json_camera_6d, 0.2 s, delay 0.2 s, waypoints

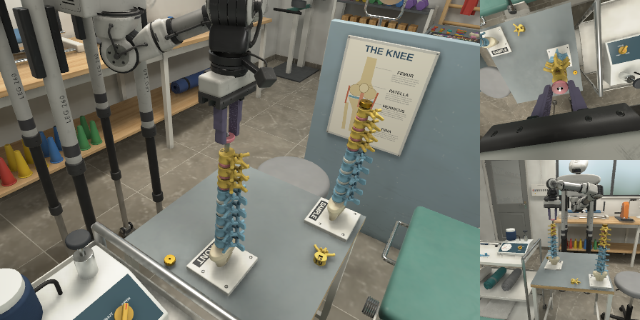R -23 -51 619, -5 83 55, -57 43 -70, 32. Base. Camera 1407, 5 -83 -56
{"arm": {"position": [-0.023, -0.051, 0.619], "rotation": [0.823, 0.347, -0.450, -0.566, 0.434, -0.701], "gripper": 0.032}, "base": [0.000, 0.000, 0.000]}

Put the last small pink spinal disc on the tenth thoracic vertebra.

{"arm": {"position": [-0.025, -0.028, 0.635], "rotation": [0.823, 0.347, -0.450, -0.566, 0.433, -0.702], "gripper": 0.046}, "base": [-0.001, 0.000, 0.000]}
